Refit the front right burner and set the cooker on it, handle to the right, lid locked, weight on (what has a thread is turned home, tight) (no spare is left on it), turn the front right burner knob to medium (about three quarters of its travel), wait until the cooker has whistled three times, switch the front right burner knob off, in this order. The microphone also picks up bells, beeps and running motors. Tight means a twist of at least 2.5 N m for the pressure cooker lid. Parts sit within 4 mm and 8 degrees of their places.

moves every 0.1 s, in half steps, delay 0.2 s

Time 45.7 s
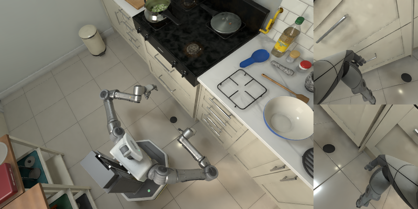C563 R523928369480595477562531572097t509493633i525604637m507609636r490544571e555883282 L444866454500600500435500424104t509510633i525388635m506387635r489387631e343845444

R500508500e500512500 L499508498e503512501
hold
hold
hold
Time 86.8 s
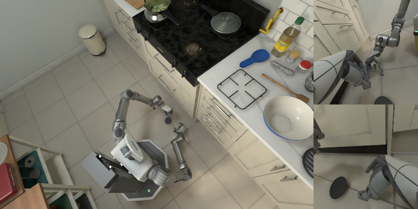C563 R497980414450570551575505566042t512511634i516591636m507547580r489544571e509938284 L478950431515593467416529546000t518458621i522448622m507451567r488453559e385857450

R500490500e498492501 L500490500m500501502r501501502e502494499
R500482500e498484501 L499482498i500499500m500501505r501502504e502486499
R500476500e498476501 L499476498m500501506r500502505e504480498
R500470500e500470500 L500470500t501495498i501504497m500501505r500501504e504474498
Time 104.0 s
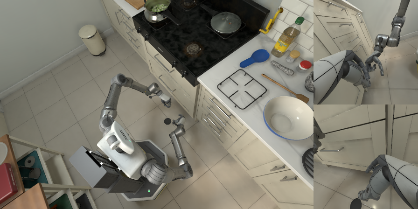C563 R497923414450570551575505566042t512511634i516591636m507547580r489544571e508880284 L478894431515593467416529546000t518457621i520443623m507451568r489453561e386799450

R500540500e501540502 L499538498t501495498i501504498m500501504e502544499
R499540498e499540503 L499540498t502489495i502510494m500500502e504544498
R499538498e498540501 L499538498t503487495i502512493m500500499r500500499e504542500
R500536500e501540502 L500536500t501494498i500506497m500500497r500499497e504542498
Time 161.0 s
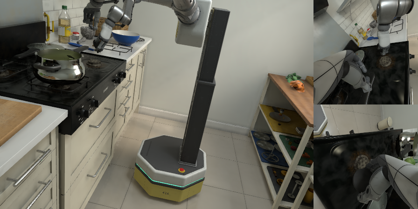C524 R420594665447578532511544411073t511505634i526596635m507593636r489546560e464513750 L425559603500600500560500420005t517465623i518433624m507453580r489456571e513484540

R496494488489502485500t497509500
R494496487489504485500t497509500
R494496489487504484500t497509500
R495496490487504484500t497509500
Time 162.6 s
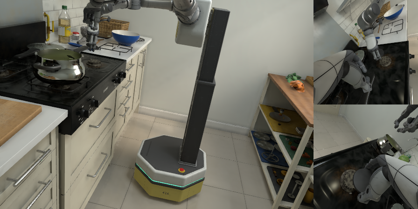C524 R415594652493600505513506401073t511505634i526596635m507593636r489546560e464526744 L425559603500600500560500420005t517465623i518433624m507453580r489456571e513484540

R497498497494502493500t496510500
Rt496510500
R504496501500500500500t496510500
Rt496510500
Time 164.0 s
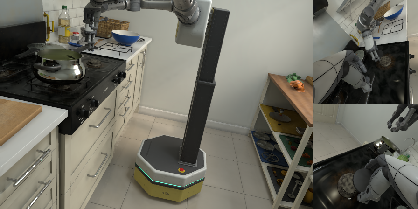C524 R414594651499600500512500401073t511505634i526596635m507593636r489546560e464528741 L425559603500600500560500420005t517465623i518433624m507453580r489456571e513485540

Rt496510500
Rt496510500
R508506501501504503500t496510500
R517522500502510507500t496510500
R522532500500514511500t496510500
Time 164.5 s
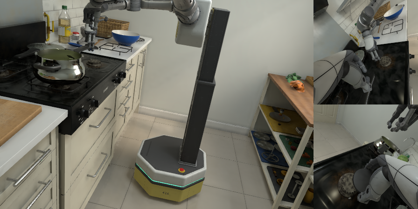C524 R414595651499600501511501401073t511505634i526596635m507593636r489546560e464528742 L425559603500600500560500420005t517465623i518433624m507453580r489456571e513485540

R523538501497516512500t496510500
R523538501497514514500t495510500
R524540499499514513500t495510500e502504512
R518534498499510508500t495510500e501506503
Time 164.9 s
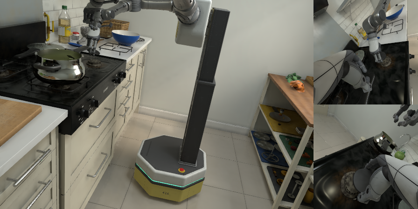C524 R418603650490600501500501400073t511505634i526596635m507593636r489546560e464529748 L425559603500600500560500420005t517465623i518433624m507453580r489456571e513485540

R512524498499504504500t495510500e503512499
R507518503499502502500t495510500e501514496
R506512502t495510500
R504512501t495510500
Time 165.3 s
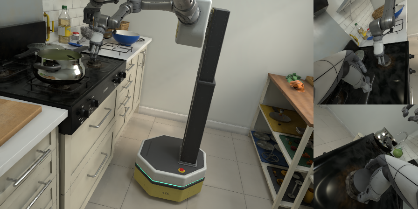C524 R420610650486599501495500400073t511505634i526596635m507592636r489546560e464530749 L425559603500600500560500420005t517465623i518433624m507453580r489456571e512484540

R503510503t495510500
R503508503t495510500
Rt495510500
Rt495510500
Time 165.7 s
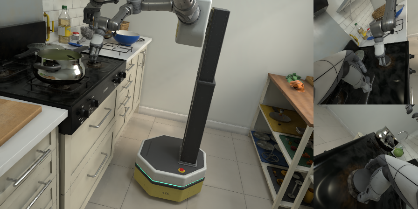C524 R420612650486599501495500400073t511505634i526596635m507592636r489546560e465532748 L425559603500600500560500420005t517465623i518433624m507453580r489456571e512484540

Rt495510500
Rt495510500
Rt495510500
Rt495510499
Rt495510499
Rt495510500
R502498501t495509500
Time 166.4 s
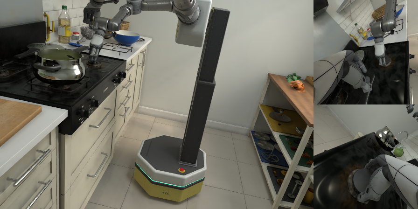C524 R420612650486599501495500400073t511505634i526596635m507592636r489546560e465532748 L425559603500600500560500420005t517465623i518433624m507453580r489456571e512484540

R500498500t495509500
R500500500t495510500
Rt495510500
R502500501t498505500i500496500m500499500
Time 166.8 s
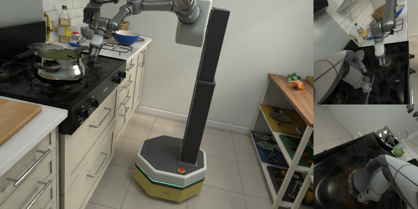C524 R419612650486599501495500400073t511505634i526595635m507592636r489546560e465532748 L425559603500600500560500420005t517465623i518433624m507453580r489456571e512484540

R504502501t500499500i500500501m500499500
R504504501i500501500m500501500
Rt500499500i500501500
Ri500501500m500502500
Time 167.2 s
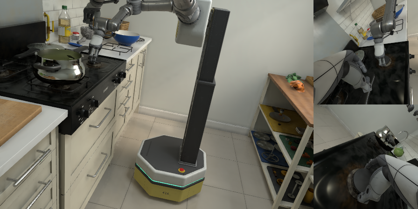C524 R419613650486599501495500400075t511504634i526596636m507593636r489546560e465533747 L425559603500600500560500420005t517465623i518433624m507453580r489456571e512484540

R503498503t500499500i500502500m500502500
Rt499495500i500505500m500506500r500499501
R504498501t499492500i500508500m500513499r500498505
Ri499507500m500513499r500499506
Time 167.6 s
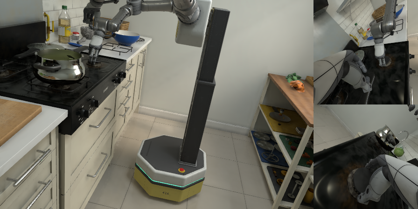C524 R419614650486599501495500400078t511502634i526598635m507596636r489546560e465533748 L425559603500600500560500420005t517465623i518433624m507453580r489456571e512484540

Rm500506500r500499506
Rt500501500m500499500r500499506
hold
Rr500499503
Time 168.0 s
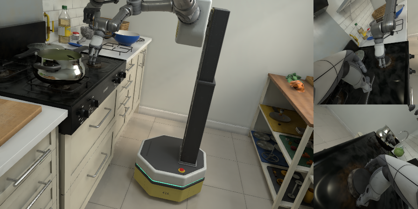C524 R419614650486599501495500400096t509495634i525606635m507608635r489544567e465533747 L425559603500600500560500420005t517465623i518433624m507453580r489456571e512484540

R503496503t500502500i500496500m500497500
R503492503t500501500i500499500m500499500r500500501
R505492504t500505501i500498501m500497501r500501499
R505494504t500501500i500499500m500498500r500500501
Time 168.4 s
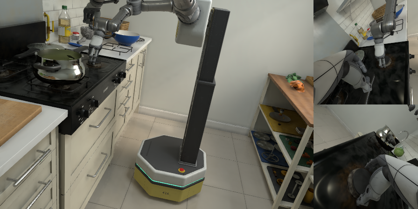C524 R419614650486599501495500400090t510497634i525604635m507604635r489543571e465533748 L425559603500600500560500420005t517465623i518433624m507453580r489456571e512484540

Rt501503500i500494500m500495500
Rt501505499i500492499r500500501
Rt500503500i500497500m500495500
Rt501503500m500495500
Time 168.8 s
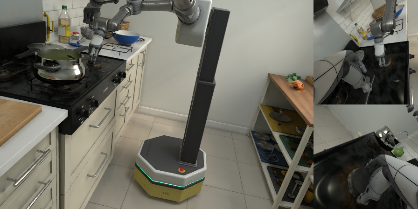C524 R419613650486599501495500400083t510501634i525600636m507600635r489543572e465533748 L425559603500600500560500420005t517465623i518433624m507453580r489456571e512484540

Ri500498500m500499500r500500499
Rt500506500i500496500m500499500r500500497
Rt500505500i500497500
Rt500506500i500496500m500497500r500500497
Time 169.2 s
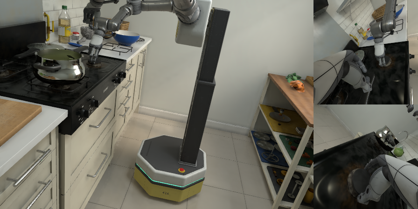C524 R419613650486599501495500400078t511503634i525598635m507598635r489544570e465533748 L425559603500600500560500420005t517465623i518433624m507453580r489456571e512484540

Rt500506500r500500497
Rt500506500r500500497
Rt500506500r500500497
hold
Rt500506501m500497500r500501498
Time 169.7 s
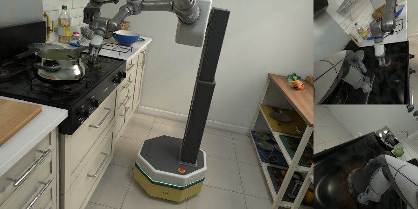C524 R419613650486599501495500400077t511503634i526597635m507597635r489544566e465533748 L425559603500600500560500420005t517465623i518433624m507453580r489456571e512484540

R502498501
R498498499
R498498499
hold
Rt500504500i500498500m500499500
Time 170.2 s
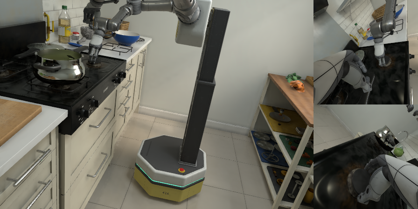C524 R419613650486599501495500400077t511503634i526597635m507596635r489545564e465533747 L425559603500600500560500420005t517465623i518433624m507453580r489456571e512484540

Rt500500499i500501500m500500501
Rt500499500m500501500
Ri500501500
Rt500499501i500501500m500501500
Rt500499500i500502500m500502500
Rt499496500i500505500m500505500
Rt499496500i500506500m500506500r500499504
Rr500499506
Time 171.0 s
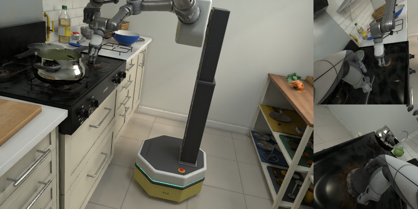C524 R419613650486599501495500400082t510501634i526600635m507599636r489545564e465533747 L425559603500600500560500420005t517465623i518433624m507453580r489456571e512484540

hold
Rr500500503
Rr500500502
hold
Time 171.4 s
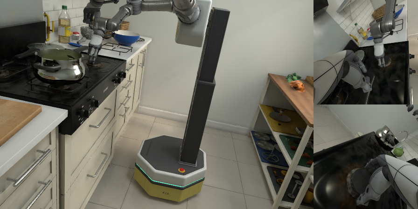C524 R419613650486599501495500400091t510497634i526605635m507604636r489544570e465533747 L425559603500600500560500420005t517465623i518433624m507453580r489456571e512484540

hold
Lt500501501i500499502m500500501
Lt498508506i499489508m499499512
Lt495524512i500474512m498486535
Lt493537510i504463508m498454550
Lt494534503i505472502m499440539
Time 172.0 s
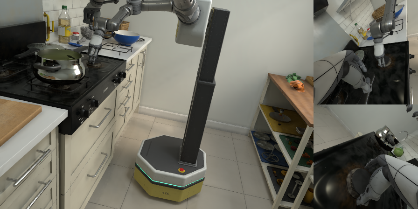C524 R419613650486599501495500400091t510497634i526605635m507604636r489544571e465533747 L425559603500600500560500420035t513481633i518412636m505447607r489456571e512484540

Li507483498m502453517
Lt499510498i504493499m502475502
hold
Li501499500
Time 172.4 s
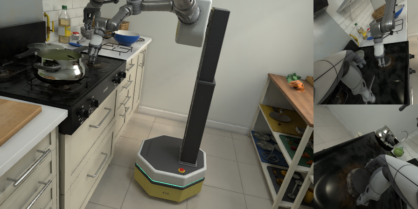C524 R419613650486599501495500400091t510497634i526605635m507604636r489544571e465533747 L425559603500600500560500420104t509510633i525388635m506389636r489456571e512484540

R504486501t500502499i500496500m500498499 Lt501494501i500506501m501505500
R503464503t501505499i500492500m500494499 Lt502490501i500510501m501509500
R505440515t501508500i500490500m500491500 Lt502488500i500511500m500511500
R508424533t501509500i500490500m500490500e499448536 Lt502490500i500509499m500511500
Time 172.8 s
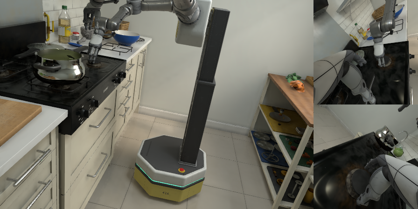C524 R419610650486599501495500400085t510500634i526600635m507601635r489544571e465531748 L425559603500600500560500420094t510504634i525394636m507393635r489456571e512484540

R514420557t502510500i500490500m500489500e502444555 Lt502491500i500509500m500511500
R518426576501500498500t502511500i500489500m500489500e512450573 Lt502491500i500510500m500511500e493494506
R522446592500502496500t502511500i500489500m500489500e519464583 L503500520498502499500t502490500i500511500m500511500
R526474603498502493500t502511500i500489500m500490500e526478587 L500506549496508499500t502489500i500511500m500510500
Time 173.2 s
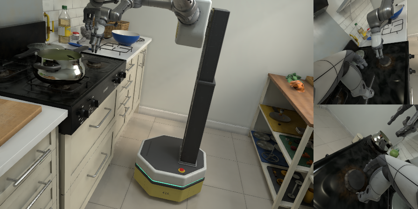C524 R421594661486599501495500400059t512512634i526587635m507588635r489544571e466519761 L425559603500600500560500420068t512491634i525407636m507407635r489456571e513485540

R528496610498502493500t502510500i500489500m500490500e530492587 L500518577495514496500t502490500i500510500m500510500
R528502610500502494500t501509500i500495500m500490500 L497520595493518497500t502491500i500510500m500511500
R530502610500502494500t501509501i500495500m500495500 L498522604493518497500t501491500i500510500m500511500
R532504611501504492500t500498500i500499500m500499500 L499522607493518497500t501491501i500506500m500505500
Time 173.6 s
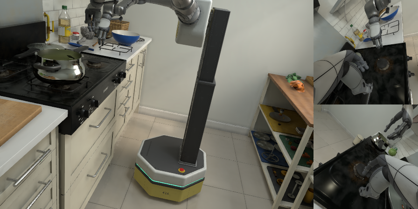C524 R427591686490599500493500400031t515526634i526574635m507573635r489544571e473515781 L424563620502600495550495414039t514477634i525423636m507423636r489456571e501479548

R532502611501504492500t500502499i499495499m500497499r500500499e548494575 L500520605493520497500t500498500i500505500m500505500
R532502609500502494500t500501500i500499500m500498500r500500501e553492572 L500520605494520498500t500497500e419492580
R530500609500502494500t500501500m499500500r500500501e557498569 L500522605494518498500t500497499m500502499e421492587
R530500610501502492500t500504500i500499500m500499500r500500499e558500566 L497520606494518498500t501492499i500503499m500503499r500500498e424498590
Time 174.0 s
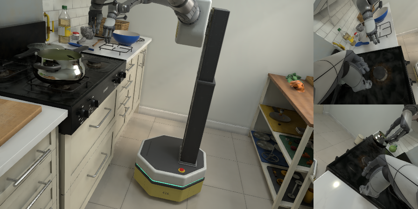C524 R433591709494600500491500400026t515528634i526571635m507571635r489544571e484514800 L423568643504599489537488408026t515472634i525429636m507429636r489456571e483477562

R530504610499502491500t500505499i500497499m500497499r500500497e560500560 L498522604493520497500t500498500i501500500m499500500r500501500e427508592
R530502610498502493500t500505499m500497499r500500497e562500556 L498522604493520497500t500499500i500502500m500501500r500501500e433512594
R529502608500502494500t500500501i500501501m500501501r500500502e562500550 L500522605494518498500t500502500i500499500m500499500r500500501e439518596
R530502609500504494500t500501500i500501500m500500501r500500502e560500545 L500520603494518498500t500502500e445522597
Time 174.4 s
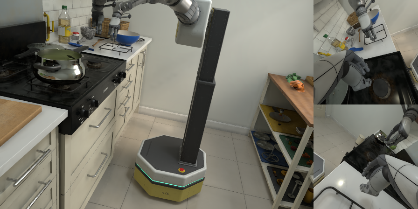C524 R439592733499600499489499401020t516532633i526568634m507569634r489544569e498513814 L422574665505598482523482404021t516468634i526431635m507430635r489457571e468477582

R530500609500504494500t500498501i500502501m500502501r500500502e559500540 L498520603494520498500e449532598
R530502609501502492500e555500535 L497522602494520498500e454538600
R529504608501502492500e551500529 L498524603495518496500e460544602
R527502605500502494500e548498525 L497522602495518496500e465548605
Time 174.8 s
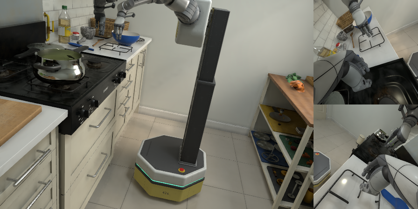C524 R444592754502600499487499401023t515531634i526571636m507570636r489543571e513512824 L421578685505597477510477403024t515469634i526430635m507430635r489457571e457482604

R526510605500502494500e541502521 L497522600494520498500e473550607
R524526602e533510515 L499520601494520500500
R519536587 L500526599494518498500
R514538568 L501534595494514498500
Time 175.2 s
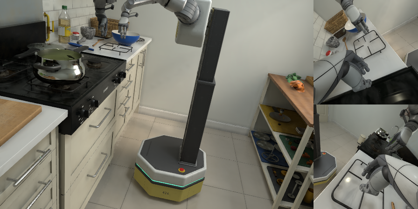C524 R449595777506600498485499401024t515530634i526571636m507571636r489543571e523512829 L420583708504596472495472404024t515469634i526429635m507430635r489457571e451492627

R507528542 L504546588496510499500
R505512515 L507558580499506502500e511564597
L510560566
L510550551
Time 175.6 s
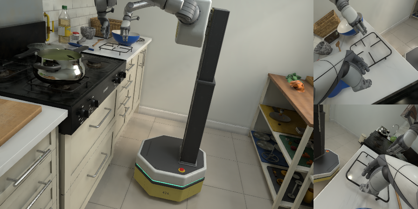C524 R451602788506600499486499401024t515530634i526571636m507571636r489543571e526515830 L420595730503595468486469406024t515469634i526429635m507430635r489457571e452506649

L507532533
L504514512502500501500
hold
hold
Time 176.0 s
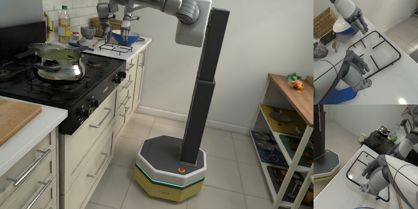C524 R451601787506600499485500401024t515530634i526571636m507571636r489543571e526515830 L421601737503595468486469406024t515469634i526429635m507430635r489457571e454514658

hold
hold
hold
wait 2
R500498494 L503498493
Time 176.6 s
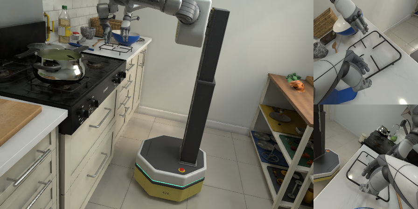C524 R451601787506600499485500401024t515530634i526571636m507571636r489543571e526515830 L421601737503595469486469406024t515469634i526429635m507430635r489457571e454514657

hold
L502496494
L501496496
hold
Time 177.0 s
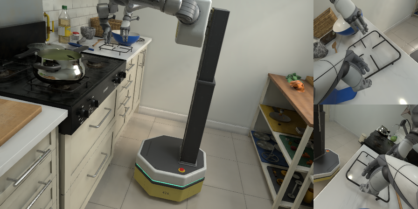C524 R451601787506600499485500401024t515530634i526571636m507571636r489543571e525515830 L421601736503595469486469406024t515469634i526429635m507430635r489457571e454513657

R501498496t500501500i500499500m500499500
R501512496 L504512501t500499500
R501532498 L504532506t500494499i500502499m500502499r500500498
R501542498 L504542506t500499500i500501500m500501500r500499500
R499540497 L503540503t500498500i500501500m500501500r500500499e509534525
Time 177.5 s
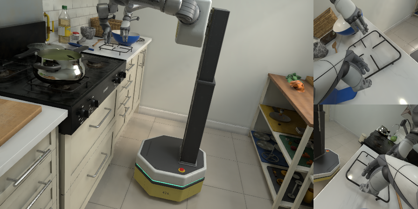C524 R451604787506600499485500401023t515531634i526570636m507570636r489543571e524517830 L421603737503595469486469406023t515469634i525430635m507430635r489457571e454516658

R501534498 L503534497t500494498i499503499m500503499r500500498
R503526497 L505526493t500502501i500499501m500499501r500500501
R506524496 L504522489i500499501m500499501
R506522496e487512495 L504520489r500500502
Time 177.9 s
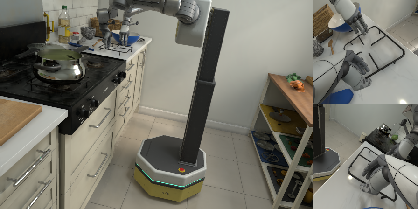C524 R450612787507600499486500401023t515531634i526570636m507570636r489543571e523522829 L421612738503595468486469406015t516464633i525432634m507432634r489456569e455521660

R503514499 L504514491
R501504498 L502506494
hold
Rt500503500i500496500m500497500 Lt501496500i500503500m500502500
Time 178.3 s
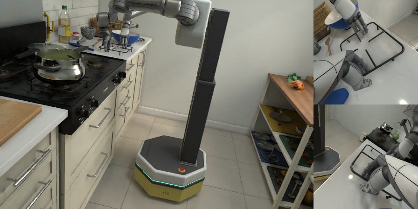C524 R451617787506600499485500401023t515531634i526570636m507570636r489543571e522523829 L422616736503595469486469406022t515468635i525430636m507431635r489456572e454524659

Rt501505500i500494500m500495500 Lt501494500i500506500m500505500
Rt501505500i500494500m500494500 Lt501494500m500505500
Rt501505500i500494500m500494500 Lt501495500i500506500m500505500
Rt501505500i500494500m500494500 Lt501495500i500506500m500505500
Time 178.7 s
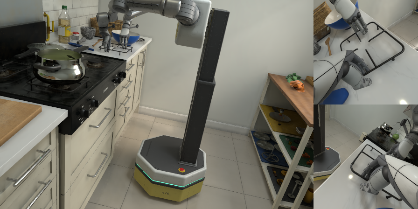C524 R451617787506600499485500401015t516535634i526565636m507566636r489543571e522523829 L422616736503595469486469406014t516464635i525435636m507434635r489456572e454524659

Rt501504500i500493500m500494500 Lt501495500i500506500m500505500
Rt501504500i500494499m500494499 Lt501495500i500506500m500505500
Rt501504500m500495499 Lt501495500m500505500
Rt501504500m500497500 Lt500498499i500503499m500501499
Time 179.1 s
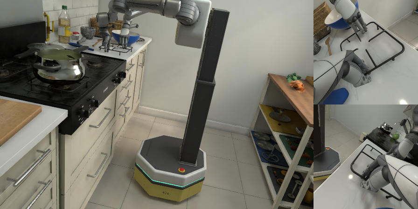C524 R451617787506600499485500401000t517541634i526557636m507558636r489543571e522523829 L422616736503595469486469406000t517457635i526442636m507441635r489456572e454524659

Rt500501500m501500500 Lt500495498i499504498m500502499r500500498
Rt500505498i499497499m500498499r500500499 Lt501490496i498506497m500503498r500500497
Rt501510496i498494498m499495497r500500497 L503496497t501487495i498507497m500505497r500500497
Rt501513495i498493498m499494497r500500497 Lt501488495r500500497
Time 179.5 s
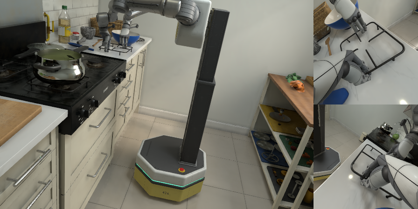C524 R451617787506600499485500401000t517543635i526556635m507555635r489543571e522523829 L422616736503595469486469406000t518455634i526444636m507443635r489456570e454524659

Rt500503499i499498500m500499500r500500497 Lt501488495i498508497r500500497
Rt500506498i499496499m500499500r500500497 Lt501489496r500500497
Rt501511496i498494497m500496498r500500497 Lt501489496r500500497
Rt501514495i498493497r500500497 Lt501489496r500499497
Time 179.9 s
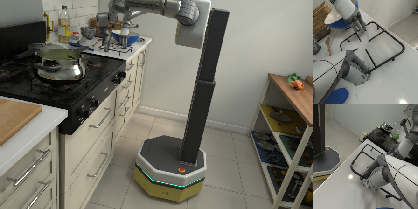C524 R451617787506600499485500401000t517544634i525555636m507553634r489544567e522523829 L422616736503595469486469406000t518453633i525444635m507445633r489456566e454524659

Rt501513495r500501497 L503496499t501489496r500499497
Rt501513496m499496498r500501497 Lt501489496r500499497
Rt501513495 Lt501489496r500499498
Rt501513495r500501498 L505496498t501489496
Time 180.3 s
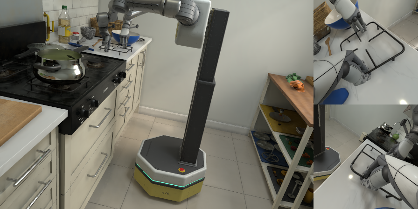C524 R451617787506600499485500401000t518545634i525554635m507552634r489544563e522523829 L421616736503595469486469406000t518454633i525444635m507446633r489455562e454524659

Rt501513495 Lt501488496r500498499
Rt501513495r500501499e491496496 Lt501488496
R501490496t501513495r500501499 L503488497t501488495
R501480496t501513495 L503480497t501488495
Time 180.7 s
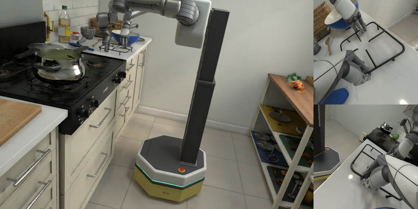C524 R451617787506600499485500401000t518545634i525554635m506552634r489546561e521522829 L422616736503595469486469406000t518454634i525444635m507446633r489453560e454524659

R501470496t501513495 L503472497t501488495
R501460496t501513495 L503460499t501488496
R503456497t501513495 L503454499t501488496
R503456497t501513495 L505454498t501489496
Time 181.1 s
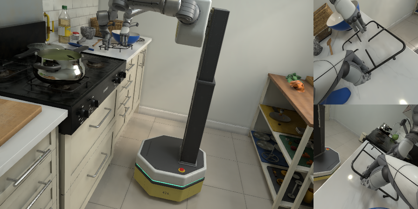C524 R451611787506600499485500401000t518545634i525554635m506552634r489546560e523519829 L421610736503595469486469406000t518454634i525444635m507445633r489453560e454520658

R501466498t501513495 L505468498t501488495
Rt501513495 Lt501488495
R501496496t501513495 Lt501489495
Rt501513495 Lt501489496
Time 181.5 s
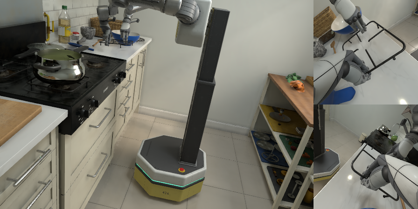C524 R451605787506600499485500401000t518545634i525554635m506552634r489546560e524516830 L422605736503595469486469406000t518453633i525444635m507445633r489453560e453516657

Rt501513495 Lt501488496
Rt501513495 Lt501488496
Rt501513495 Lt501488496
Rt501513495 Lt501488495
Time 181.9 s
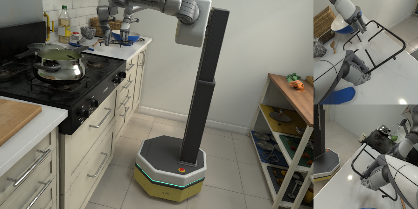C524 R451606787506600499485500401000t518545634i525554635m506552634r489546560e524516830 L422605736503595469486469406000t518454634i525444635m507445633r489453560e453516657

R501496496t501513495 L503496497t501488495
R498496473t501513495 L499496474t501488495e495496490
R492496439t501513495 L493496441t501488496e488484461
R488496409502500501500t501513495 L489496412t501488496e481482434
